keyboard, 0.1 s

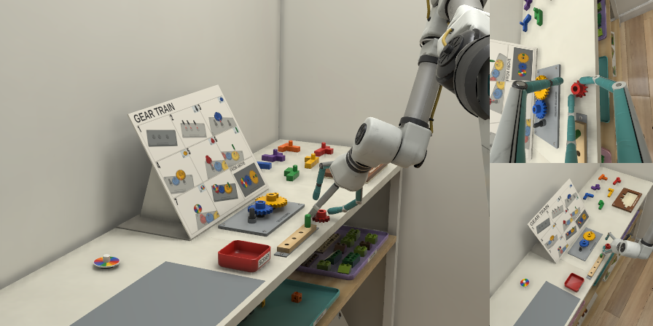R 177 579 1734, -31 70 64, 31 71 -63, 39, tips 0 -26 199, 23 13 199, -23 13 200. Base. Camera 611, 0 26 96, 100 0 0

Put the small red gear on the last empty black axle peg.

> middle 2 -1 1
